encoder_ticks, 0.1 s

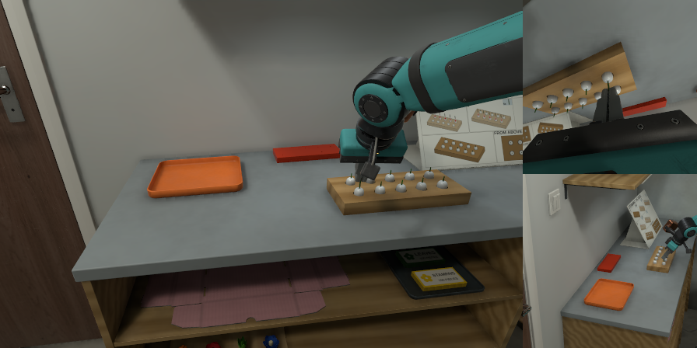R joints -5 -17 129 -25 45 50, 556 -19 864, 43 -26 -86, 51 86 0, 1. Camera 107 411 1155, 82 -37 -43, -42 -91 -3
1986,1859,3512,1767,2563,2619,1

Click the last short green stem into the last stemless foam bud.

1986,1863,3518,1763,2554,2625,0
